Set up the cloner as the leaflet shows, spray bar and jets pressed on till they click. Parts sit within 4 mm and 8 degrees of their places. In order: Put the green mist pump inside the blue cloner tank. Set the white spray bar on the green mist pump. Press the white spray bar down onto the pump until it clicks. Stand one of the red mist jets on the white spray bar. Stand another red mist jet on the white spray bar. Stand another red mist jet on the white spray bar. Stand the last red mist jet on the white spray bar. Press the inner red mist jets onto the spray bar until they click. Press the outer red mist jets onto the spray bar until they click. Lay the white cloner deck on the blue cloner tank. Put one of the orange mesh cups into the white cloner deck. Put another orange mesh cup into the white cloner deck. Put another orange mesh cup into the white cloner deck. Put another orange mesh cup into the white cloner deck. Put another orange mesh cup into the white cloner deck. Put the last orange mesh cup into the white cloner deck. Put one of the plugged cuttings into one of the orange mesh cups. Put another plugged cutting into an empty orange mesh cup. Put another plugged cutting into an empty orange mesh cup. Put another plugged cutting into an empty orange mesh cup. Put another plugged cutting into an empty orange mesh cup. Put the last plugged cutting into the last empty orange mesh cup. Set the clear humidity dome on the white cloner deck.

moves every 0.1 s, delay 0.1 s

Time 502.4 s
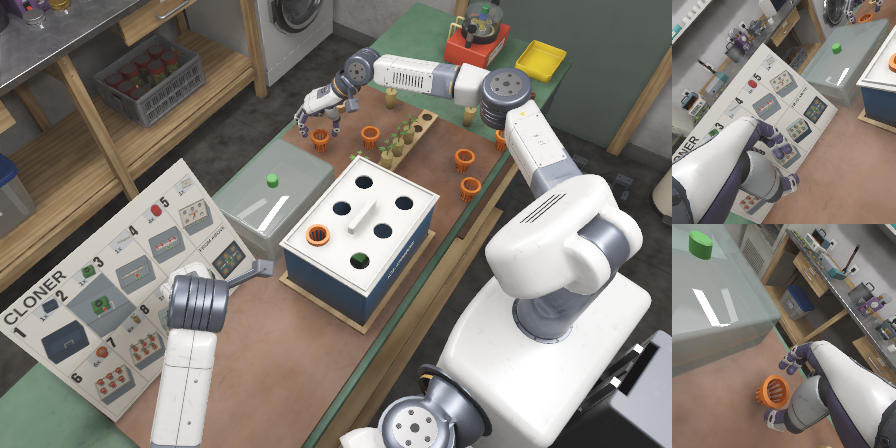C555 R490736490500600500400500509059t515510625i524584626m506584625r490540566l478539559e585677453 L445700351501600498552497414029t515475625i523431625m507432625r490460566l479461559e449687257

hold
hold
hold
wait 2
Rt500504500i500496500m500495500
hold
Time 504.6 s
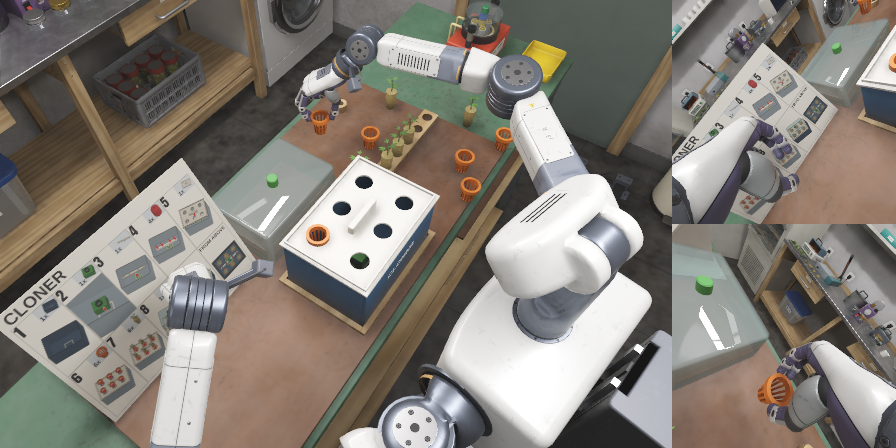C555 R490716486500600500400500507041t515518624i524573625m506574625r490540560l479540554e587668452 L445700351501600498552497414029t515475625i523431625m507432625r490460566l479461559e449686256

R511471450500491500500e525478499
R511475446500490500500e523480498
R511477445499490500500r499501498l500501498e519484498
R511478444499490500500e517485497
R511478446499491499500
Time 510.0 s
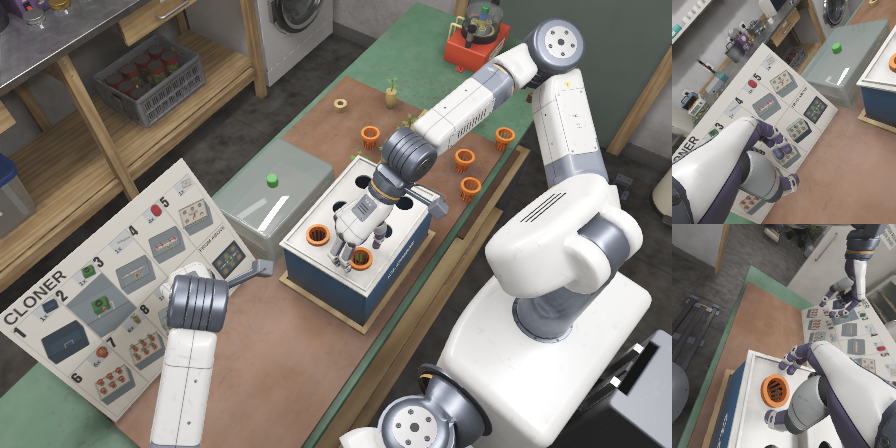C555 R511702381500600500418500443059t515509624i524584625m506584625r490541564l478540557e595643445 L445700351501600498552497414029t515475625i523431625m507432625r490460566l479461559e449686256

R504475537500502500500e526508507
R505491551r500499501l501500501e530516510
R505500557500502500500r500499501e529519510
R505504558500502500500
R505504558500503500500l500500501
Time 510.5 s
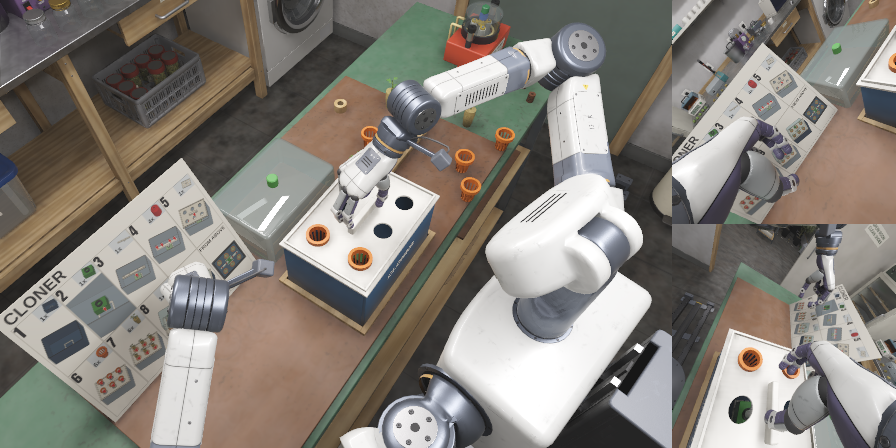C555 R513696401500600500416500446059t515509624i524584625m506584625r490540566l479539559e606648448 L445700351501600498552497414029t515475625i523431625m507432625r490460566l479461559e449687257

R506504558500503500500
R506504558e517515504
R505504559501502499500
R505504558501503499500
R505504558501503500500
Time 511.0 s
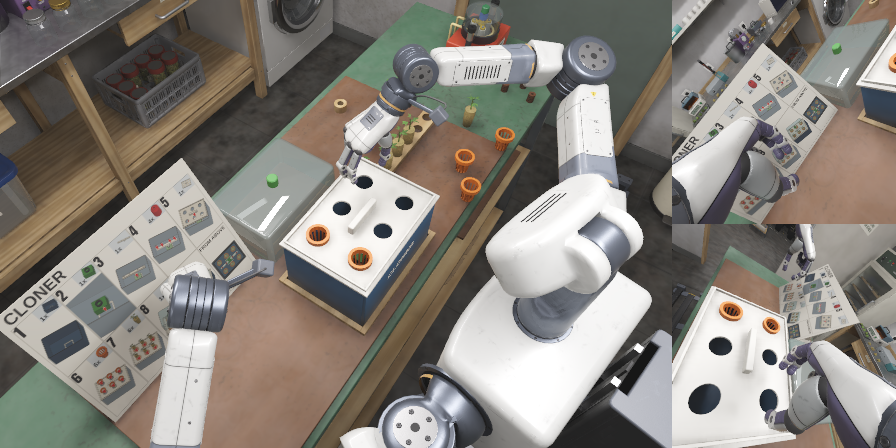C555 R516698432500600500414500449059t515509624i524584625m506584625r490540566l479539560e616659451 L445700351501600498552497414029t515475625i523431625m507432625r490460566l479461559e449687257

R506504558500503500500
R505504558500502500500e501508502
R505504559501503500500e496505502
R505504558501503500500e493504502
R505504557e490505502
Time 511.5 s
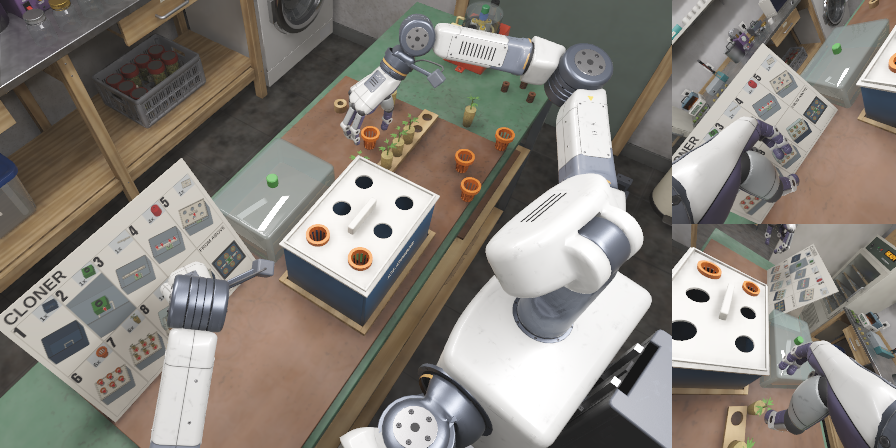C555 R519700460500600500411500454059t515509624i524584625m506584625r490540566l479539560e616663453 L445700351501600498552497414029t515475625i523431625m507432625r490460566l479461559e449686257

R505505557500502500500e486505502
R505509557501502500500
R505516555501503500500
R505524549
R504537536500502500500
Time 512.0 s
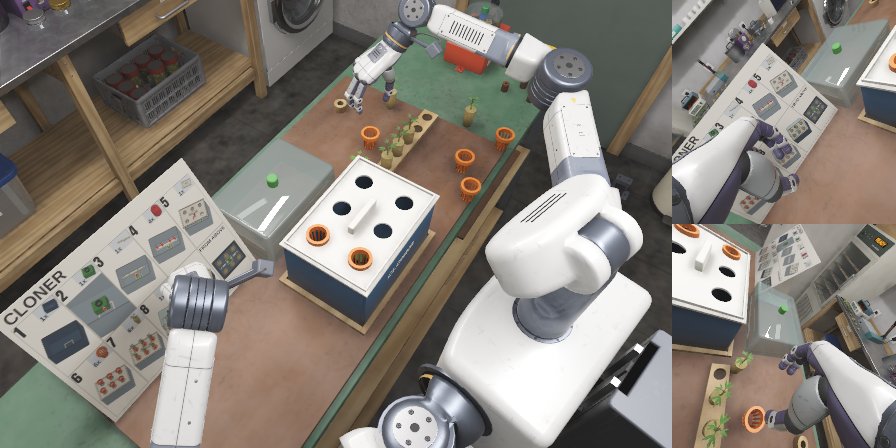C555 R522706487500600500410500457059t515509624i524584625m506584625r490540566l479539560e607668454 L445700351501600498552497414029t515475625i523431625m507432625r490460566l479461559e449687257

R502548522e491519503
R501555510501501500500e499521503
R500553503501501500500e502520502
R500536500
R500516499
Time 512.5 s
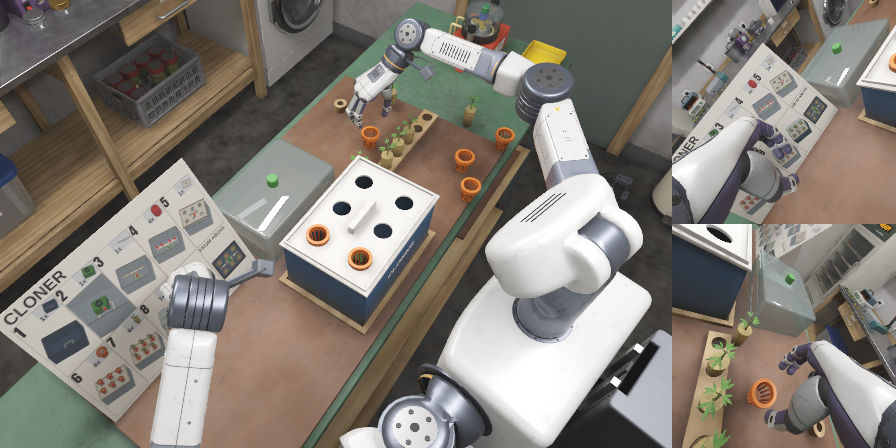C555 R522729493500600500409500458059t515509624i524584625m506584625r490540566l479539560e605677455 L445700351501600498552497414029t515475625i523431625m507432625r490460566l479461559e449687257

hold
hold
hold
hold
R500511499
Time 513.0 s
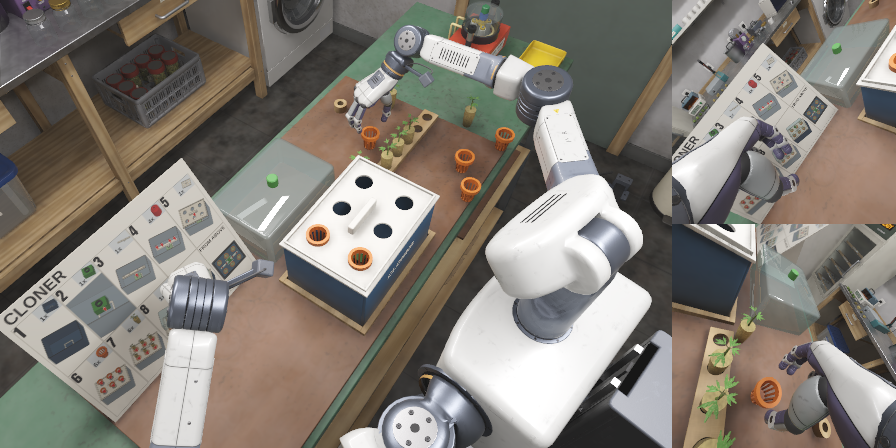C555 R522730493500600500409500458059t515509624i524584625m506584625r490540566l479539560e606677455 L445700351501600498552497414029t515475625i523431625m507432625r490460566l479461559e449687257

R501520498
R501522498
R500516499
R500508500
hold
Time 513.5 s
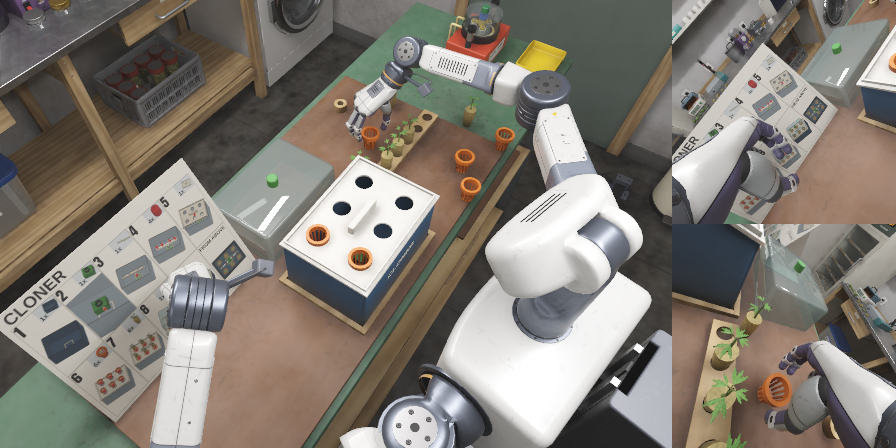C555 R523737492500600500409500458059t515509624i524584625m506584625r490540566l479539560e606681456 L445700351501600498552497414029t515475625i523431625m507432625r490460566l479461559e449687257

hold
hold
R500500500t500505500i500495500m500495500
hold
Rt500505500i500495500m500495500
Rt500504500i500495500m500495500
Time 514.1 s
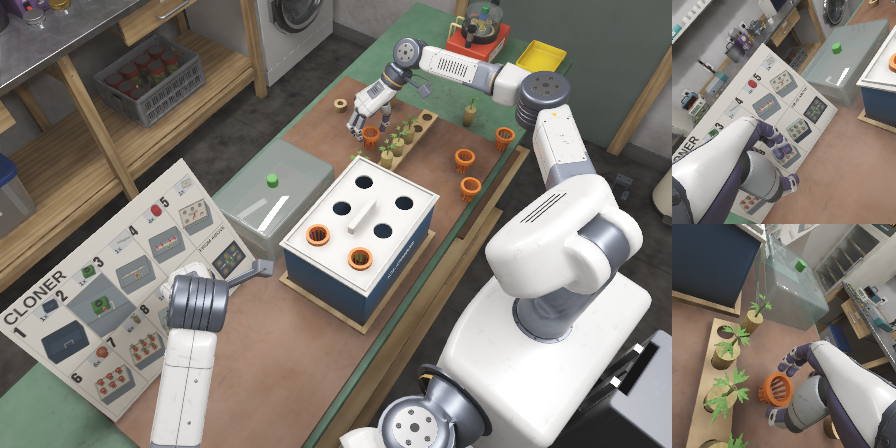C555 R523738492500600500409500458051t515514625i524579625m506580625r490540566l479539560e606681456 L445700351501600498552497414029t515475625i523431625m507432625r490460566l479461559e449687257

Rt500504500i500495500m500495500
Rt500504500i500495500m500495500
Rt500499500i500495500m500495500
Rt500503500i500499500m500499500
Rt501508499i499498499m500499499r500500498l500500498
Rt501511498i499498499m500499499r500500497l501500497
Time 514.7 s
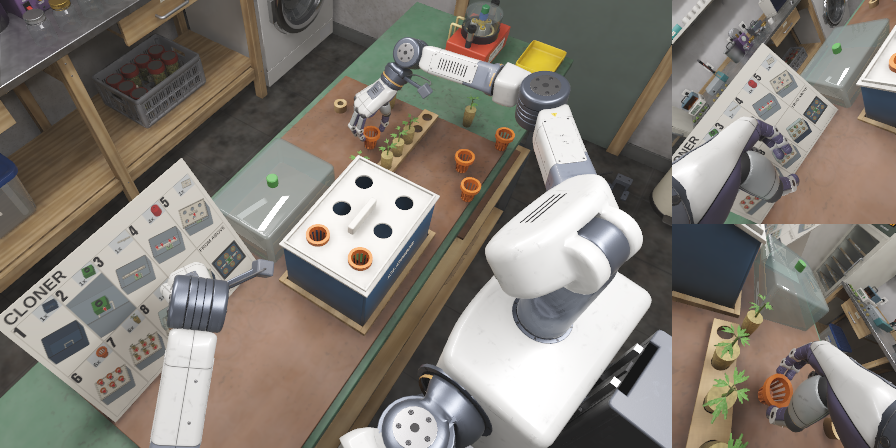C555 R523737492500600500409500458043t515516625i524574626m506574625r490540566l479539560e606681456 L445700351501600498552497414029t515475625i523431625m507432625r490460566l479461559e449687257

R500491500t501511498i499495499m500496499r500500497
R500474500t500509499m500495499r500500497l501501497
R499456500t500508499i500494499r500500497e499478499
R500446500r500500497l500500498
R499441497500499499500r500500497l500500498
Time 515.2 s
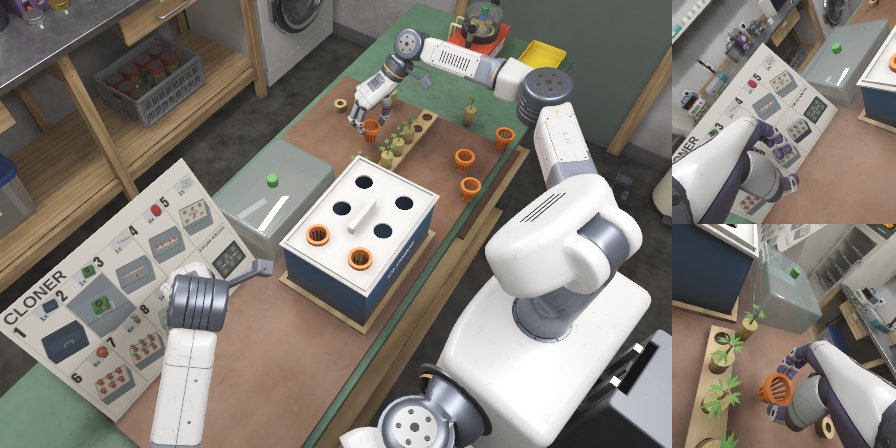C555 R523729492500600500409500458041t515518624i524574625m506574625r490540561l479540555e606677455 L445700351501600498552497414029t515475625i523431625m507432625r490460566l479461559e449687257

R498441493500498499500
R495446483500498500500r500501497l500501498
R492454469500497500500e505477496
R490463456500497500500e510479496
R488473449500497500500r499501499l500501498e511483496
